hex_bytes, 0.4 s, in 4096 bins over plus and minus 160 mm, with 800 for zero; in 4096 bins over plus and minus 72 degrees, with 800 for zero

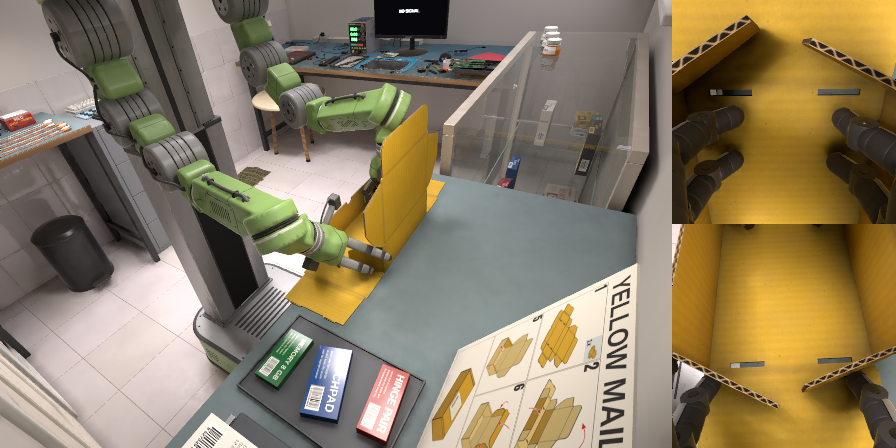R -27 510 566, 38 74 55, 83 0 -56, 126, tips 19 -76 145, 18 87 138, -18 57 151, -18 -59 151. L 83 525 727, 1 100 0, 82 -1 -57, 61, tips 19 41 147, 18 -36 147, -18 -39 147, -18 41 146. Base. Camera 544, -6 61 79, 100 10 0

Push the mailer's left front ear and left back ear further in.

80080A8088008008000008027E37FB8008217F580085B7EA8007937E28B78464038057F87899168007CB7FA8007F67FE8008387F18007CC800805802800
